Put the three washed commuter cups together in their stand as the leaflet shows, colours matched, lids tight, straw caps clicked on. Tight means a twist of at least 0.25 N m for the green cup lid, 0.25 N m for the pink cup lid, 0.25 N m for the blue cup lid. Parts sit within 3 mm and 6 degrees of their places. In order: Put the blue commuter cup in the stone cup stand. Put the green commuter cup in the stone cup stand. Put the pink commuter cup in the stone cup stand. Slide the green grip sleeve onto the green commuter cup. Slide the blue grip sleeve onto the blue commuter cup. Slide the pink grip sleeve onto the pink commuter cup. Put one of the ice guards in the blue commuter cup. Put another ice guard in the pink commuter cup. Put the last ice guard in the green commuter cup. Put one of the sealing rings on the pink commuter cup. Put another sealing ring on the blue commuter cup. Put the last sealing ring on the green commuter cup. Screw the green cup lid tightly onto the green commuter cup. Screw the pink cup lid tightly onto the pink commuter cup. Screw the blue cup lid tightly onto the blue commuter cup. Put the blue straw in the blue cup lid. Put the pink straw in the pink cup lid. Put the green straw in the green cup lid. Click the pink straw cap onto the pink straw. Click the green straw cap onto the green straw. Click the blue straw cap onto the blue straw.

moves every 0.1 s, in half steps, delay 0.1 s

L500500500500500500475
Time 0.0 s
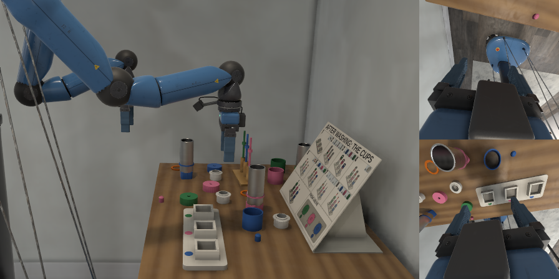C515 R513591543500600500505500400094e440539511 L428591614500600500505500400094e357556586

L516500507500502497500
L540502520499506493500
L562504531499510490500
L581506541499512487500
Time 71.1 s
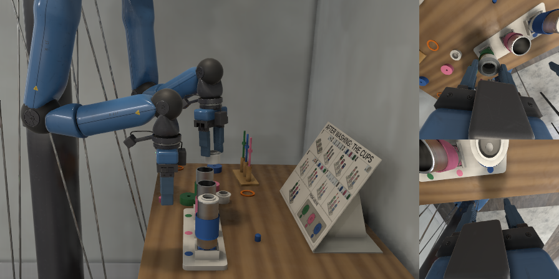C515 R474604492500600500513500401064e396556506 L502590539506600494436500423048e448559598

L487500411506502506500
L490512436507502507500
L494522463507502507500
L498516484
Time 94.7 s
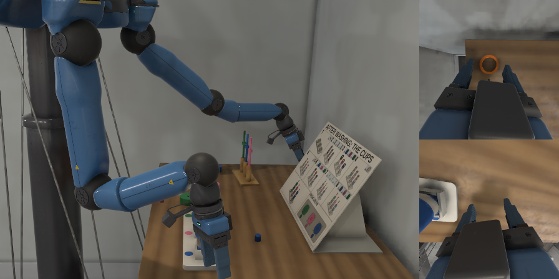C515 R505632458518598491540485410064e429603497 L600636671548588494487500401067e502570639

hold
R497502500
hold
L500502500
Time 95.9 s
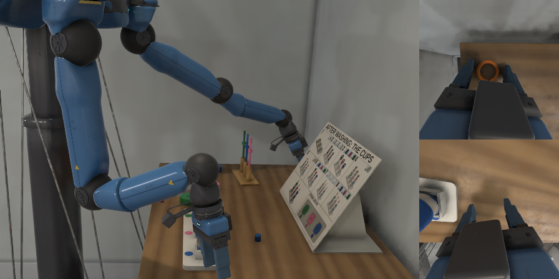C515 R505632458518598491540484410064e429602497 L604642670548587494487500401067e509559642

hold
L500500500
hold
hold
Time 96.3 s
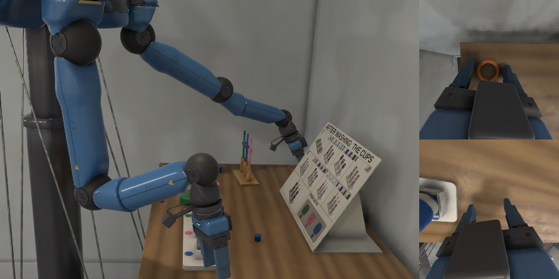C515 R505632458518598491540484410064e429602497 L604642670548588494487500401062e509559642

hold
hold
hold
L500496500
L500486500
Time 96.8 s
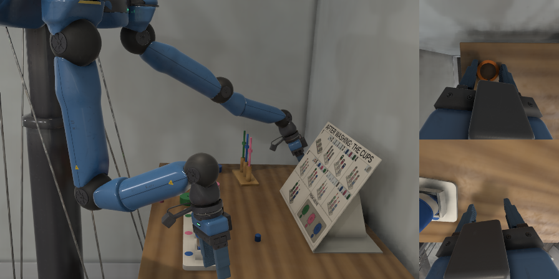C515 R505632458518598491540484410064e429602497 L604642670548588494487500401050e509560642

L500472500
L500462500
L497460500
L499474499
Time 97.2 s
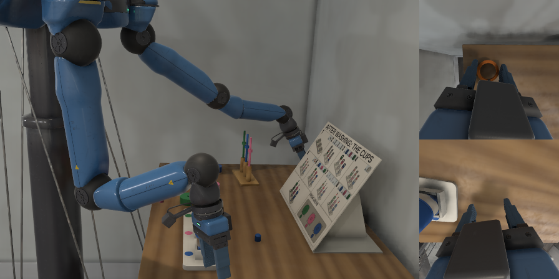C515 R505632458518598491540484410064e429602497 L604636670548588494487500401050e505566640

hold
L500500500
hold
hold
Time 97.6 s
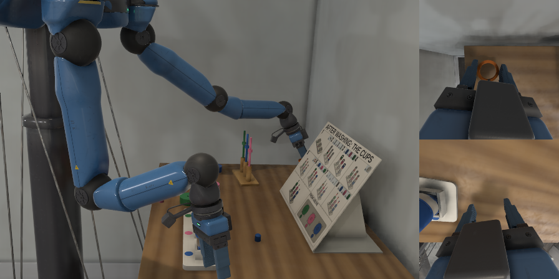C515 R505632458518598491540484410064e429602497 L604634670548588494487500401050e505567639

R500494500 L500492500
R500482500e500484500 L500482500e501482499
R500470500e499468501 L499470499e503464500
R500460500e499458501 L499460499e501456499
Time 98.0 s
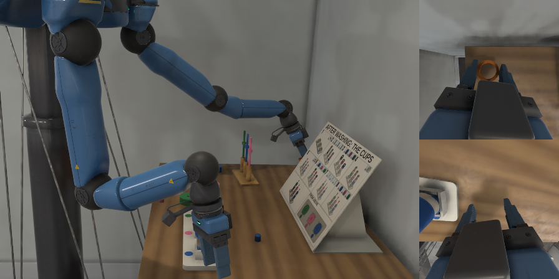C515 R505629458518598491540484410064e429599497 L604631670548588494487500401050e505563639

R497452500e500458500 L497452500e499460499
R499446499e503458497 L499446501e499460499
R500450500e503458497 L499450501e500460500
R500458500e500458500 L500456500e501458499
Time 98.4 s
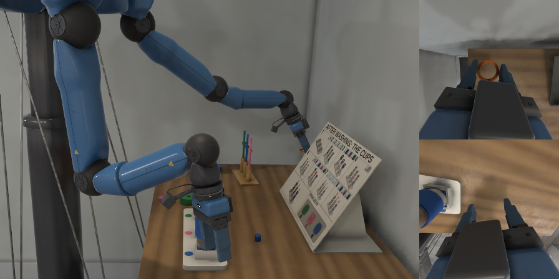C515 R505620458518598491540484410064e429591497 L603621670548588494487500401050e504556639

R500460500e500458500 L500460500e501458499
R500460500e500460500 L500460500e501458499
R500458500e500460500 L500458500e501458499
R500458500e500460500 L499458499e501458499
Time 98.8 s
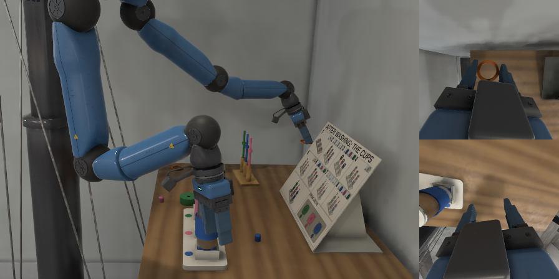C515 R505610458518598491540484410064e429582497 L604612670548588494487500401050e504547639

R500460500e500458500 L499458499e501458499
R500458500e500458500 L500458500e501456499
R500458500e500458500 L500458500e503456500
R500458500e500458500 L500458500e501458499
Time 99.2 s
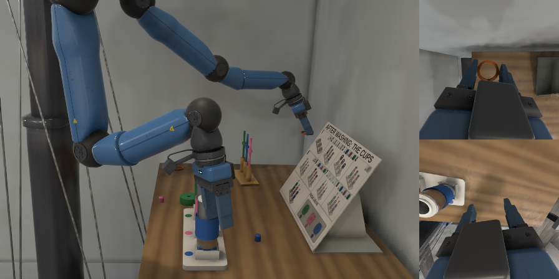C515 R505599458518598491540484410064e429570497 L604601670548588494487500401050e504535639

R497458500e500460500 L500458500e500458500
R497460500e499460501 L500460500e501458499
R500468500e496460501 L499466501e503456500
R500478500e496468501 L499478501e503462500
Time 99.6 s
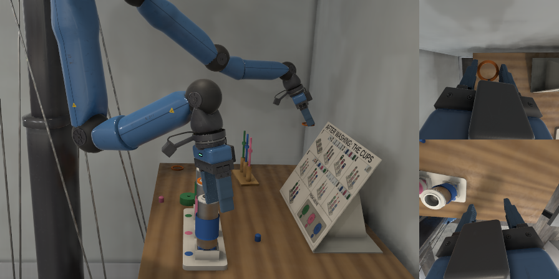C515 R505591458518598491540484410064e429561497 L604592670548588494487500401050e505526639

L499490499
hold
hold
hold
